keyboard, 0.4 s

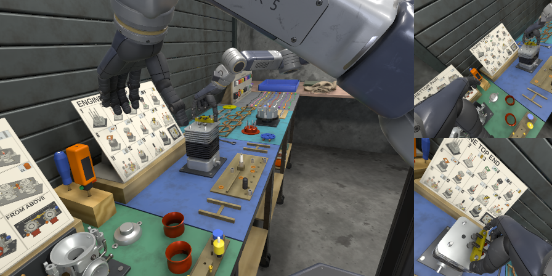R -19 263 874, 0 100 0, -91 0 41, 52, tips 15 2 125, 15 93 126, 6 45 63, -10 43 56, -22 42 51. L -89 101 365, 12 98 13, 72 0 -69, 96, tips 15 23 117, 21 -117 118, 4 -117 119, -13 -117 115, -28 -115 94. Base. Camera 457, -1 37 93, 100 4 0

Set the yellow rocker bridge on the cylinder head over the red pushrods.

R> f9 q1 x15
